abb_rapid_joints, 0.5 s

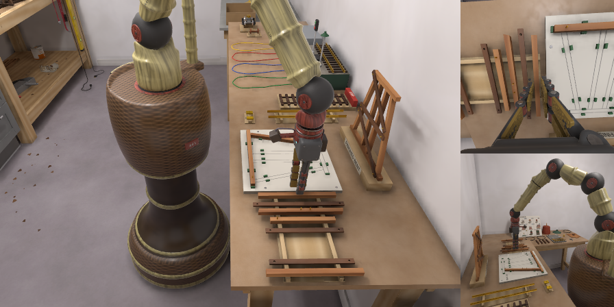R joints -4 28 30 81 1 40 -45, 653 45 61, 0 1 -100, -75 67 0, 17. Torso joints 259. Camera 1008 -526 690, -58 52 -63, 67 74 -1
MoveAbsJ [-3.9,27.9,30.3,81.2,0.6,40.2,-44.7], vmax, fine, tool0;
g_MoveTo 17.1;
Set_torso [258.8];

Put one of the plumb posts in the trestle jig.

MoveAbsJ [-3.7,29.2,31.1,80.9,0.4,38.1,-45.2], vmax, fine, tool0;
